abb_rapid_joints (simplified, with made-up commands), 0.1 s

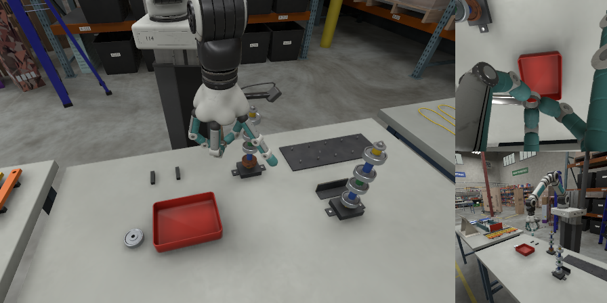R joints -22 41 86 1 54 66, 617 233 245, -2 0 -100, 72 -69 -2, 15, tips 0 -15 132, 108 -35 134, 10 14 132, -9 13 132, -110 -35 131. Torso joints 767. Base. Camera 999 275 575, -74 -6 -67, -7 100 -1
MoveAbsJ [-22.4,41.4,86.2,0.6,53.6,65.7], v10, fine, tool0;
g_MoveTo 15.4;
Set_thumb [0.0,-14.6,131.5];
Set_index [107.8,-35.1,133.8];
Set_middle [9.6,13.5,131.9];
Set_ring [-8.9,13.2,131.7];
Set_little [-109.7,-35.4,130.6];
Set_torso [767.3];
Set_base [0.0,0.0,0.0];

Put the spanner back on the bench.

MoveAbsJ [-18.9,40.2,92.0,-0.1,49.3,45.1], v300, fine, tool0;
g_MoveTo 0.3;
Set_thumb [0.0,1.4,116.8];
Set_index [109.5,-35.7,132.1];
Set_middle [-0.2,-0.7,118.6];
Set_ring [0.3,-0.9,118.6];
Set_little [-110.4,-35.8,129.8];
